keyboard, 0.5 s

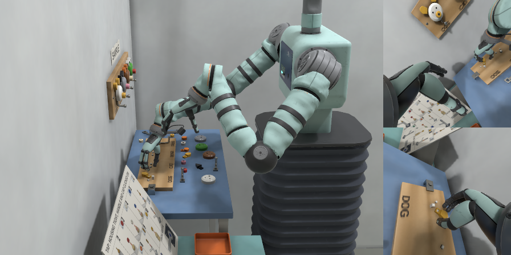R -153 744 1505, -1 100 0, -68 -1 -73, 25, tips 13 21 104, 20 60 105, 5 59 105. L -39 546 1355, 0 100 0, 100 0 1, 81, tips 13 10 103, 18 -89 104, 3 -90 105. Base. Camera 1639, 0 37 93, 100 1 0

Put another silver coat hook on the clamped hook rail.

R> d106 r9 w24 q8 index 0 0 1 middle 0 -1 0 L> d1 w1
